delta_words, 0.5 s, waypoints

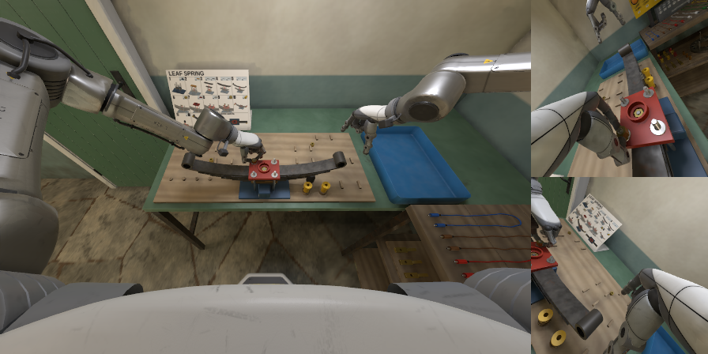R 294 415 441, 0 100 0, -34 0 94, 69, tips 9 -7 133, 16 109 135, 7 47 81, -11 43 71. L -49 545 461, 4 100 1, -93 4 -37, 4, tips 18 -37 122, 18 -66 123, 7 -49 68, -11 -46 60. Base. Head 0 55. Camera 692, 0 82 57, 100 0 0

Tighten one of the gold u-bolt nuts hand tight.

R right 0 tipleft 1 open 1t500500500m500500500r500500500 L right 0 tipaway 0 open 10t499509500i499492500m500501503r500501503 B500500500 E499500
